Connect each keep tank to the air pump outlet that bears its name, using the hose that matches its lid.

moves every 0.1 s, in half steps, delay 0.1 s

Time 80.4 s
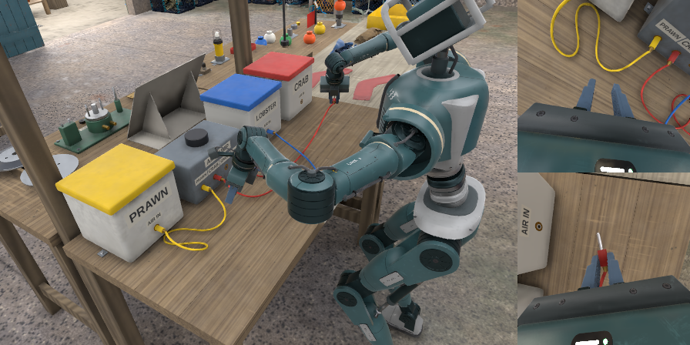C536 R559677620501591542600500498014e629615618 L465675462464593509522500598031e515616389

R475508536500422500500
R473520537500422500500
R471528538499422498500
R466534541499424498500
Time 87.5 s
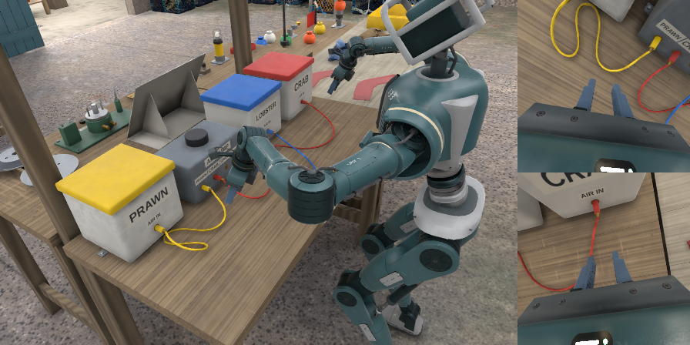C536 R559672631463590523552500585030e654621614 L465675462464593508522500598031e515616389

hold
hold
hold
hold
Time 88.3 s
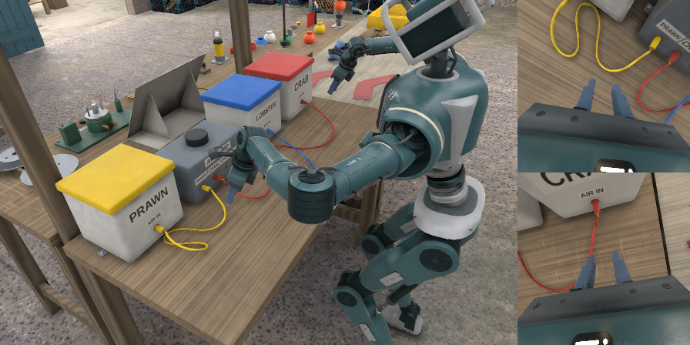C536 R559673631463590523552500585030e654621614 L465675462464593508522500598031e515616389

done
